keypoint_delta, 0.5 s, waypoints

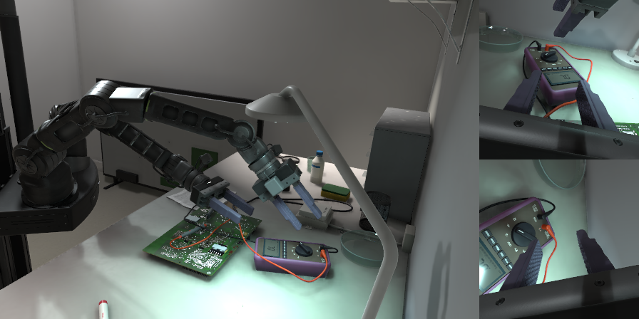R 186 424 792, 66 73 -19, 70 -68 -21, 50. L 34 466 881, 79 25 -57, -58 0 -81, 50. Camera 566, 2 33 94, 100 -5 0

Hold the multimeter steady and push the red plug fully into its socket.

done
